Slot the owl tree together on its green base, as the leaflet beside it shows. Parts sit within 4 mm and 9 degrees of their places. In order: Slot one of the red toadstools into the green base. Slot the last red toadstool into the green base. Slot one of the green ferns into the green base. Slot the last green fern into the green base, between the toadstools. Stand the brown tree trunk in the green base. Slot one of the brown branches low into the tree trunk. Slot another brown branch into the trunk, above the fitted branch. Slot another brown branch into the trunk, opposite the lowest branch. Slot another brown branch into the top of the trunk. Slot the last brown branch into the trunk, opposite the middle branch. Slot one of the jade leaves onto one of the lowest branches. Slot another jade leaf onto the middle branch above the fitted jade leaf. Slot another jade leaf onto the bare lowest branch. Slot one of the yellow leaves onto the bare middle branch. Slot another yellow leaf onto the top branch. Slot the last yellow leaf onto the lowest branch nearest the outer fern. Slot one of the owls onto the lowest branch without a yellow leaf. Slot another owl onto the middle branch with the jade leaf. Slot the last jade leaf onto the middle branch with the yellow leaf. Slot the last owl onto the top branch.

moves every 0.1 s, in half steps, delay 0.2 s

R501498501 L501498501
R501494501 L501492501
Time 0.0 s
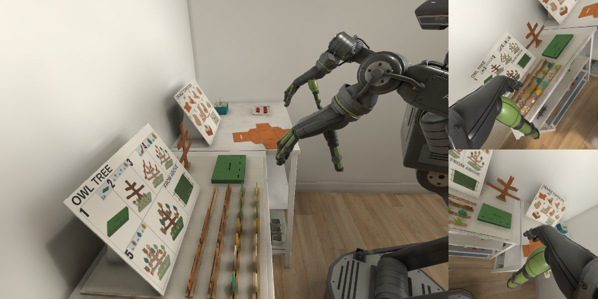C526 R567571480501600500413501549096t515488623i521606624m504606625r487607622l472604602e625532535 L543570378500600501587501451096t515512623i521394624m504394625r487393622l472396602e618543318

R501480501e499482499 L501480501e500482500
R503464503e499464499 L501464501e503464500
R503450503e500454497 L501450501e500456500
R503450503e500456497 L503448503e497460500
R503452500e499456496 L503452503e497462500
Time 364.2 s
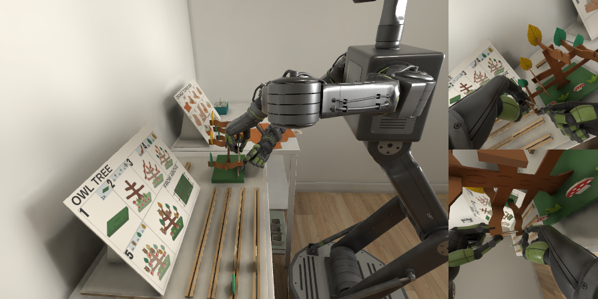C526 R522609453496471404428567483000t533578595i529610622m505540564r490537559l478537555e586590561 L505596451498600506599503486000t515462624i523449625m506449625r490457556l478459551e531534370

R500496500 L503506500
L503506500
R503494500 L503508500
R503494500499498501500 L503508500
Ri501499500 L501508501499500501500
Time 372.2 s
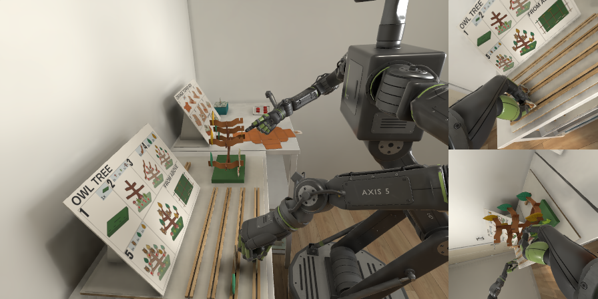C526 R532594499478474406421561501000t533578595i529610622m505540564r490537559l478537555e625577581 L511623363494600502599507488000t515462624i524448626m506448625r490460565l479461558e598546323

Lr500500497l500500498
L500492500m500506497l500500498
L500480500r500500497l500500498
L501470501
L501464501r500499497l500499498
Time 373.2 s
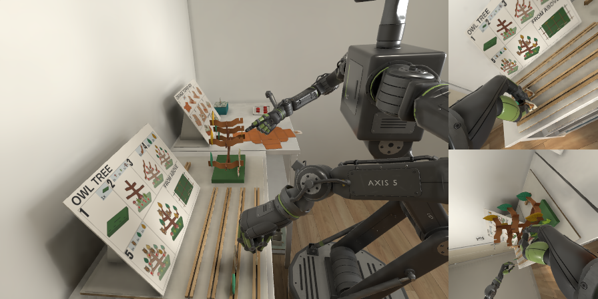C526 R532594499478474406421561501000t533578595i529610622m505540564r490537559l478537555e625577581 L511615363493600502599507488000t515461624i524448625m506448625r490459558l479460552e602546323

Le499504501
Lr500498499l500499500
R499498499 L501486504
R496500496 L501464510
R490502493 L500444527
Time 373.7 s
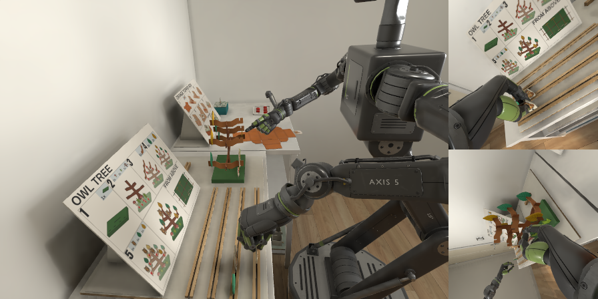C526 R532594499478474406421561501000t533578595i529610622m505540564r490537559l478537555e625577581 L511614363494600502599506488000t515461624i524448625m506448625r490457556l478458551e602547323

R486502491 L499438552
R485500489 L498436575501498499500
R486500488 L498438586
R486500488 L498440589
R491500490 L499438588
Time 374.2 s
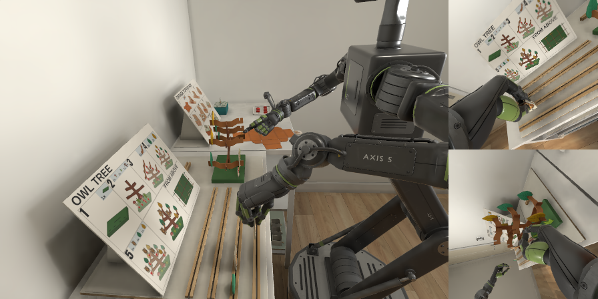C526 R529595496478474406421561501000t533578595i529610622m505540564r490537559l478537555e620579581 L511599375494600502599506489000t515461624i524448625m506448625r490457555l478458551e595546323

R493498493 L499438588
R496498496 L499440588500498500500
L501440589e407460534
R500498500 L501438589
L499438588
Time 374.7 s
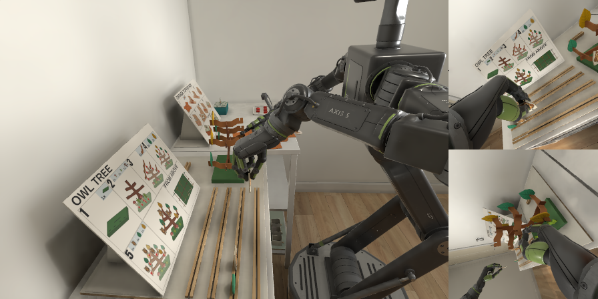C526 R526595494478474406421561501000t533578595i529610622m505540564r490537559l478537555e618579580 L510584399494600502599506489000t515461624i524448625m506448625r490457555l478458551e572539329

L501444589501500499500
L502448593
L502454596500498500500
L502462599e427444586
L500472600e437448594
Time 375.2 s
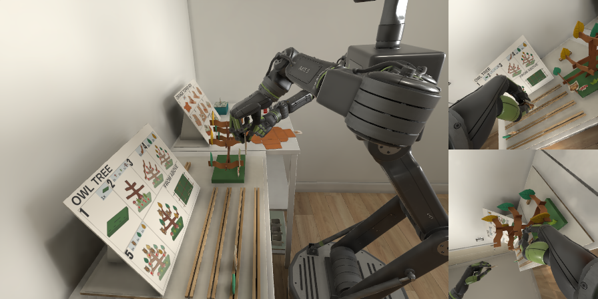C526 R526595494478474406421561501000t533578595i529610622m505540564r490537559l478537555e617579580 L510569423495600502599505490000t515461624i524448625m506448625r490457555l478458551e549525346

L501480602503500500500
L503486603503498500500
L503492603
L501496605e464478609
L500498603e473482606
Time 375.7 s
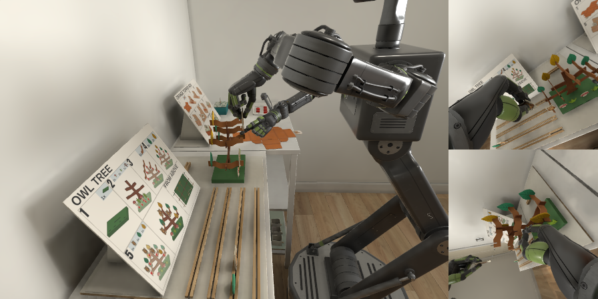C526 R526595494478474406421561501000t533578595i529610622m505540564r490537559l478537555e617579580 L510563451496600503600505491000t515461624i524448625m506448625r490457555l478458551e534515374

L500498603e480490605
L502500599501498501500e487496601
L502504591e493500593
L501512584e496508585
L502524579503500500500e498516581
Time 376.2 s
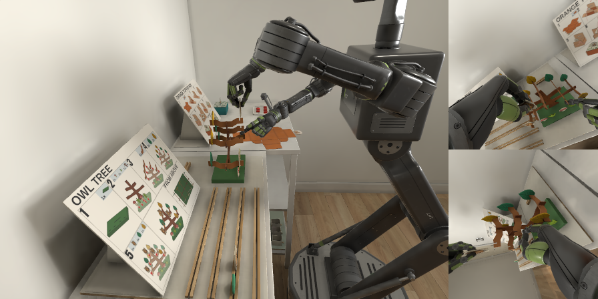C526 R526595494478474406421561501000t533578595i529610622m505540564r490537559l478537555e617579580 L509563479496600503600505492000t515461624i524448625m506448625r490457555l478458551e529512402

L502540561
L501554534
L501552510
L501536499
L502520496
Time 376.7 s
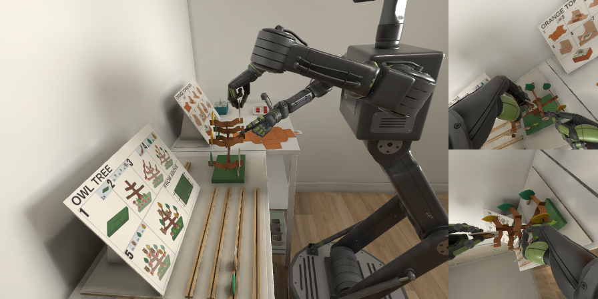C526 R526595494478474406421561501000t533578595i529610622m505540564r490537559l478537555e617579580 L509574496496600503600504493000t515461624i524448625m506448625r490457555l478458551e528518416

L503510497
L503504500
hold
hold
L502498496
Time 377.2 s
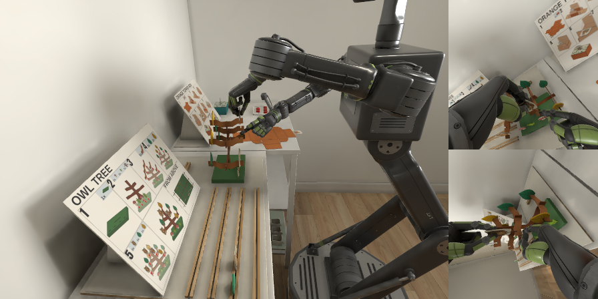C526 R526595494478474406421561501000t533578595i529610622m505540564r490537559l478537555e617579580 L509578496496600504600505493000t515461624i524448625m506448625r490457555l478458551e527520417

hold
hold
hold
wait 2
R500498494 L503498494
R502498493 L502498493
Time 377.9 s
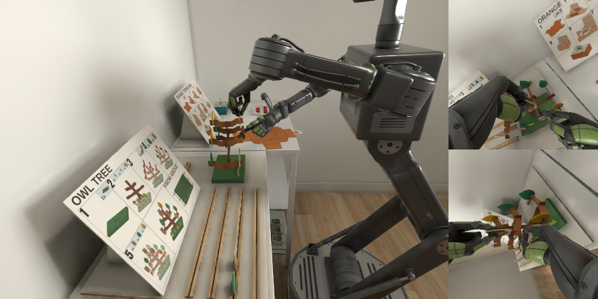C526 R526595494478474406421561501000t533578595i529610622m505540564r490537559l478537555e617579580 L509579496496600504600505493000t515461624i524448625m506448625r490457555l478458551e527520417

hold
hold
hold
R503494497 L503502497
R503492497 L503506497499500501500
R503494497 L503506497
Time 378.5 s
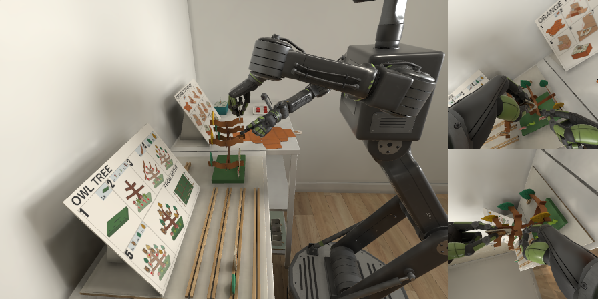C526 R526595493478474406421561501000t533578595i529610622m505540564r490537559l478537555e617579580 L509579495496600504600505493000t515461624i524448625m506448625r490457555l478458551e527521416

L503504497
hold
hold
hold
hold
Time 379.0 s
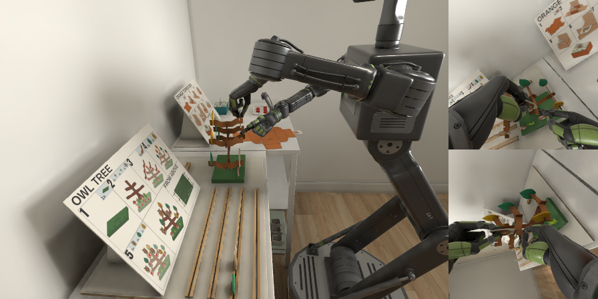C526 R526594493478474406421561501000t533578595i529610622m505540564r490537559l478537555e617579580 L510580495495600503600505493000t515461624i524448625m506448625r490457555l478458551e527521417

hold
L503500497
L503502497501502501500
L503502497
L501502499
L501504499t500487495i499506498
L501506499
R501496499 L503506497
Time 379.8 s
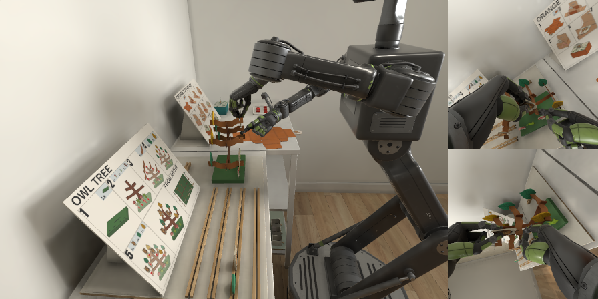C526 R526594493478474406421561501000t533578595i529610622m505540564r490537559l478537555e617579580 L510581495495600503599506492000t514461624i524448625m506448625r490457555l478458551e527522417

L503506497e501498504
R502494496 L503508497
Ri501500500 L503508497
R501494499 L503510497499500501500
R501494499i501498500 L503510497
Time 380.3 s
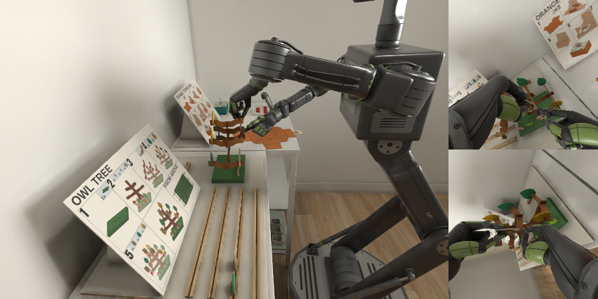C526 R526594493478474406421562501000t533578595i528611621m505540564r490537559l478537555e617578580 L510584496495600503599506492000t514461624i524449625m506448625r490457555l478458551e527522417

L501508499
R500494497i502498500 L503508497
Ri502496501 L503508497499500501500
Ri503496501 L503510497
Ri503496501 L501508499
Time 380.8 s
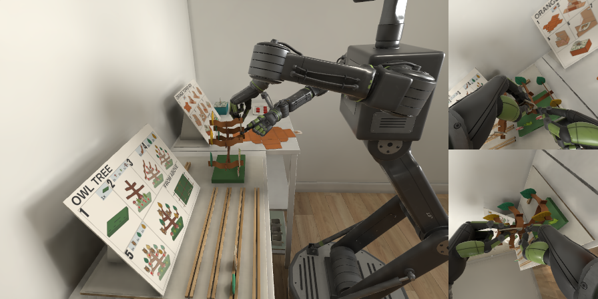C526 R526594493478474406421562501000t533578595i527613620m505540564r490537559l478537555e617578581 L510586496494600502599507492000t514461623i524449625m506448625r490457555l478458551e527523418

Ri502496501 L503506497499498501500
R503498497i503496502
R503502497 L502502496t501487496m499507497
R501506499i503496502 L500498497
R503508500i502495502 L500496497
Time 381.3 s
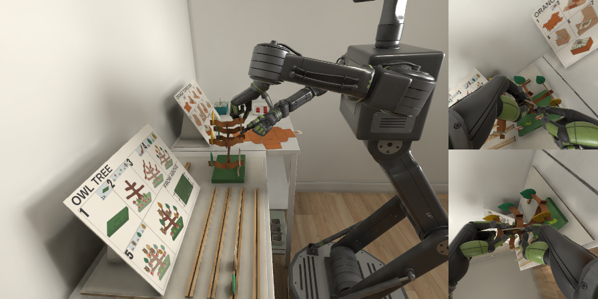C526 R527594494478474406421562501000t533578595i529611621m505540564r490537559l478537555e617578581 L510587496493600501599507492000t514461623i524449625m506448625r490457555l478458551e527524419

R504506502 L500494497
hold
Ri500499500
Ri499502499
Ri498503499
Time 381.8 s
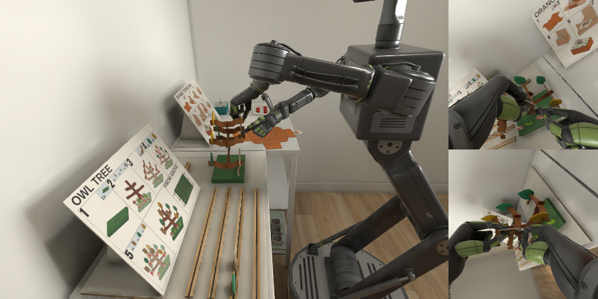C526 R527596494478474406421561501000t533578595i531607622m505540564r490537559l478537555e618580580 L510586496493600501599507492000t514461624i524449625m505448625r490457555l478458551e527524419

hold
hold
L503496497500500503500
L503496497500498506500
L504496496500498506500
hold
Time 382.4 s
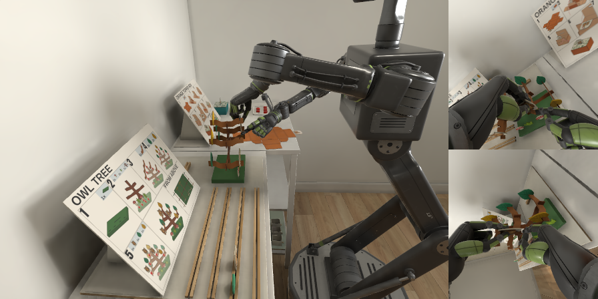C526 R527596494478474406421561501000t533578595i529610621m505540564r490537559l478537555e618580580 L510586496492600501599508493000t514461624i524448626m505448626r490457555l478458551e527523419

L503496497500498503500
hold
hold
L501498499t502487495i498507497
hold
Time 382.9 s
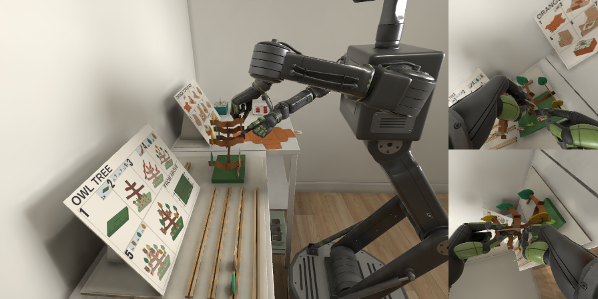C526 R527596494478474406421561501000t533578595i529610621m505540564r490537559l478537555e618580580 L510586496489599501599511494000t514461624i524448626m505448626r490457555l478458551e527523420

hold
R519496515 L503498497500502500500t501490497i498505498m500506497
R534494531 Lt500497499i499502499m500502499
R540488526499492501500 Lt500501500i500499500m500499500
R534484507496482504500 Lt500503500i500497500m500497500
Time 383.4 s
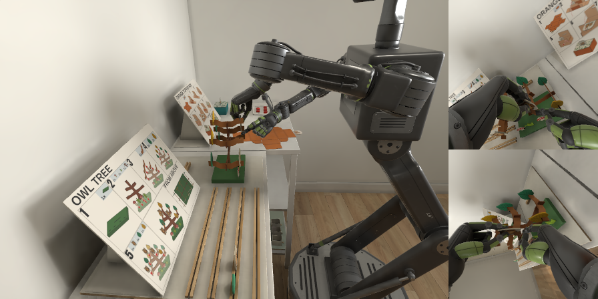C526 R529596497478474406421561501000t533578595i529610621m505540564r490537559l478537555e623578581 L510586496489599501599511493000t514462624i524449625m506448626r490457555l478458551e527523420

R514486477493472504500 L500496497t500505500i500495500m500495500
R494490446491466502500 L499494496t501510500i501487500m500488500r500502504l501502503
R486492431493464504500 L499478496t501507500i500489500m500490500l500501503
R486494431493466504500 L502458496t501504500i500493500m500494500r500502507l500501504
R481500436494474503500 L503442486m501499500l500501502e508466488
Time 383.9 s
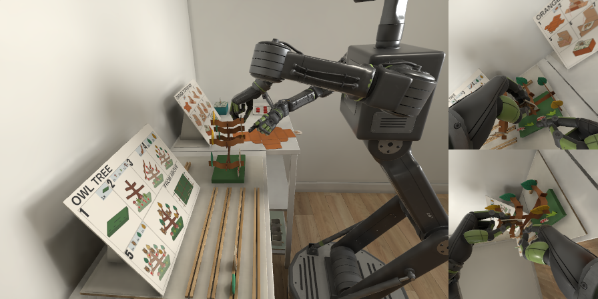C526 R534593492500468405422559480000t533578595i529610621m505540564r490537559l478537555e617583578 L510585496489599501599511493015t515469624i524440625m506439626r490458557l478459552e527522419

R477508440497484503500 L504438472r500500502l501502504e507462472
R478510452 L504456442r500500502e500474443
R483508467500498500500 L504480415r500500502l501501504e495488421
R489504483 L501496404l500500502e497496411
L501500407r500500502e501500409
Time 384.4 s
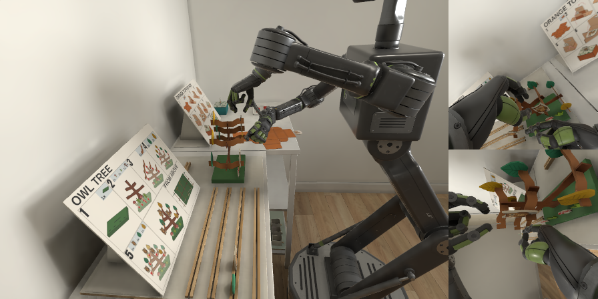C526 R529594477516464408425556465000t533578595i529610621m505540564r490537559l478537555e603591569 L511573487489599501599511493020t515471624i524436625m507436626r490459563l479461557e528515407

L501500404500500497500l500500501e507502404
L501502398r500501501e514506397
L500508394499502499500e521514393
L497514394e529520392
L493518395e536526391
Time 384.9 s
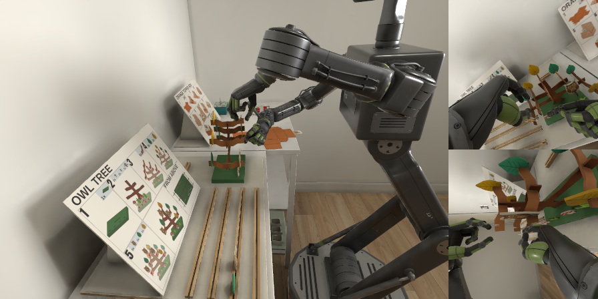C526 R528595476516464408425556465000t533578595i529610621m505540564r490537559l478537555e603591569 L510574461490599501599510493020t515471624i524436625m507436626r490460566l478461560e531516380

L492520396e544534394
L491526399499502499500e554538396
L490530401e562540402
L489530402e569540409
L489532402500500497500
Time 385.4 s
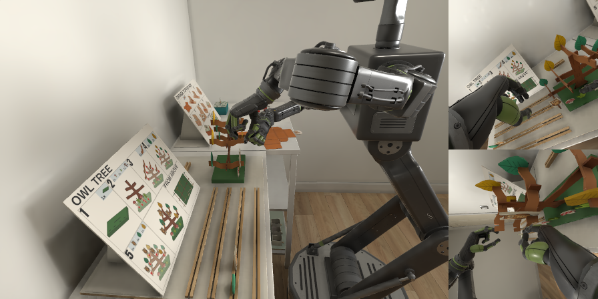C526 R528595476516464408425556465000t533578595i529610621m505540564r490537559l478537555e603591569 L508580433490600501599510491020t515471624i524436625m507436626r490460566l478461560e544525351

L489532402500502497500
L486532402
L489532402
L489532402500502500500
L487532403499502499500
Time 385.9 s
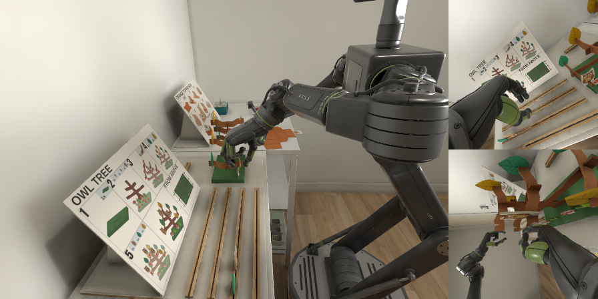C526 R528595476516464408425556465000t533578595i529610621m505540564r490537559l478537555e603591569 L504589406492600502599509490020t515471624i524436625m507436626r490460566l478461560e567537332

L487532403
L488532405500502497500
L488532405
L490532403
L490530403500502500500e543516496
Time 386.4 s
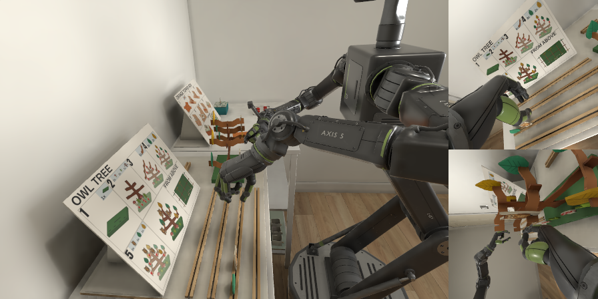C526 R528595476516464408425556465000t533578595i529610621m505540564r490537559l478537555e603591569 L500598380493600502599507489020t515471624i524436625m507436626r490460566l478461560e586544325

L490530406e530514497
L488528413499502499500e520508498
L492532429
L492534447
L498534472
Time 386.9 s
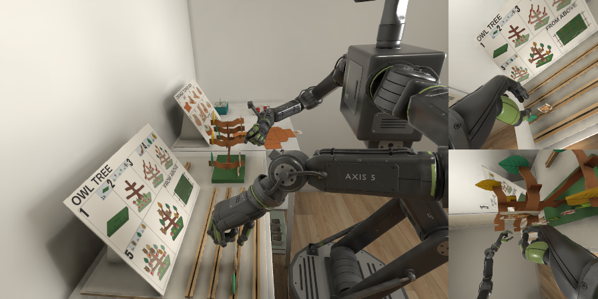C526 R528595476516464408425556465000t533578595i529610621m505540564r490537559l478537555e603591569 L497607354494600502599506487020t515471624i524436625m507436626r490460566l478461560e594547324

L502526490
L503514500500500500500
hold
hold
hold
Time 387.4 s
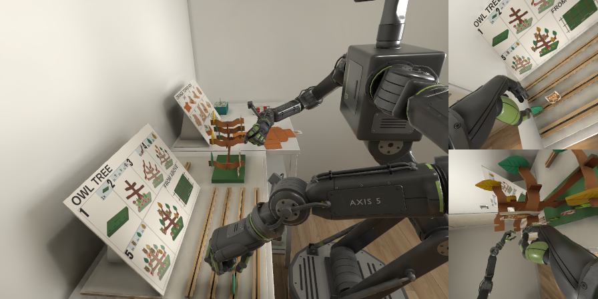C526 R528595476516464408425556465000t533578595i529610621m505540564r490537559l478537555e603591569 L496615349494600502599506487020t515471624i524436625m507436626r490460566l478461560e592546324

hold
hold
R504498504 L501496504
R503498506 L503496506
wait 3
L506514500
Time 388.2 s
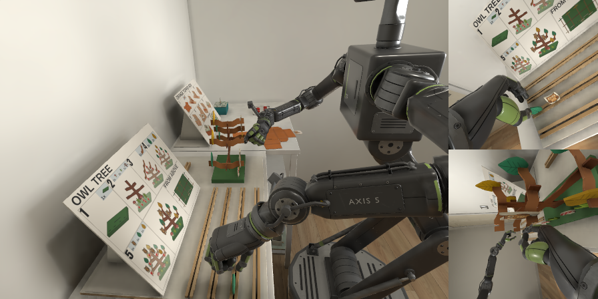C526 R528595476516464408425556465000t533578595i529610621m505540564r490537559l478537555e603591569 L496614349494600502599506487020t515471624i524436625m507436626r490460566l478461560e592546324

L510530502
L508536503
L503534503500498503500
L503528503
L503518503500500500500
